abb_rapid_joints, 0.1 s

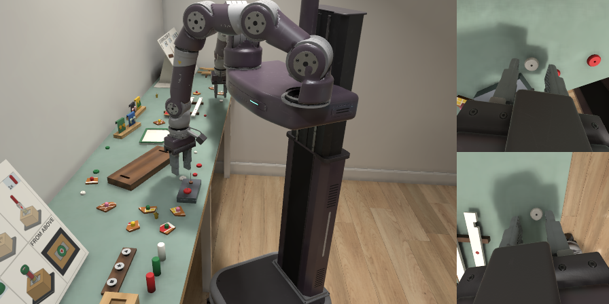R joints 106 75 22 39 0 32 0, -93 -735 40, -5 -20 -98, -96 28 0, 36. L joints -46 57 23 87 -1 12 -21, 330 -91 41, 1 0 -100, -93 -38 -1, 41. Torso joints 841. Base. Camera 655 983 678, -37 -81 -46, -91 42 1
T_ROB_R: MoveAbsJ [105.8,75.0,21.8,39.5,0.3,31.6,0.1], vmax, fine, tool0;
T_ROB_R: g_MoveTo 36.4;
T_ROB_L: MoveAbsJ [-45.9,57.1,23.4,87.4,-1.1,11.7,-20.8], vmax, fine, tool0;
T_ROB_L: g_MoveTo 40.9;
Set_torso [841.0];
Set_base [0.0,0.0,0.0];

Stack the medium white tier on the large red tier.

T_ROB_L: MoveAbsJ [-45.5,57.6,23.4,86.8,0.9,11.6,-19.6], vmax, fine, tool0;
Set_base [0.1,0.0,0.0];
